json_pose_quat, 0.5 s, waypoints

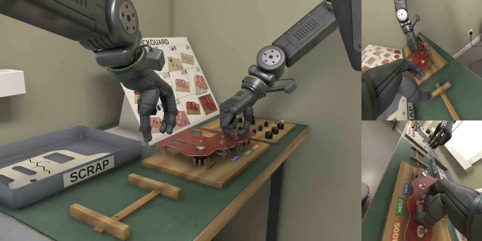R 448 -78 30, 1 7 -100, 12 99 7, 5, tips 14 26 90, 15 51 91, 5 36 60, -8 34 54, -18 33 49. L 384 178 108, 0 0 -100, -38 92 0, 40, tips 13 -13 104, 20 -66 105, 6 -65 105, -8 -34 56, -18 -33 50. Base. Camera -68 461 273, 78 -57 -26, -59 -81 1
{"right": {"position": [0.448, -0.078, 0.030], "rotation": [0.004, 0.061, 0.998, 0.034], "gripper": 0.005, "thumb": [0.014, 0.026, 0.090], "index": [0.015, 0.051, 0.091], "middle": [0.005, 0.036, 0.060], "ring": [-0.008, 0.034, 0.054], "little": [-0.018, 0.033, 0.049]}, "left": {"position": [0.384, 0.178, 0.108], "rotation": [0.002, 0.194, -0.981, 0.000], "gripper": 0.040, "thumb": [0.013, -0.013, 0.104], "index": [0.020, -0.066, 0.105], "middle": [0.006, -0.065, 0.105], "ring": [-0.008, -0.034, 0.056], "little": [-0.018, -0.033, 0.050]}, "base": [0.000, 0.000, 0.000]}

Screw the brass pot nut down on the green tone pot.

{"right": {"position": [0.447, -0.078, 0.030], "rotation": [0.004, 0.047, 0.998, 0.034], "gripper": 0.009, "thumb": [0.015, 0.024, 0.090], "index": [0.015, 0.054, 0.091], "middle": [0.005, 0.036, 0.062], "ring": [-0.008, 0.034, 0.055], "little": [-0.018, 0.033, 0.050]}, "left": {"position": [0.383, 0.178, 0.108], "gripper": 0.039, "index": [0.020, -0.065, 0.105], "middle": [0.005, -0.066, 0.105], "ring": [-0.009, -0.034, 0.056], "little": [-0.017, -0.033, 0.050]}}
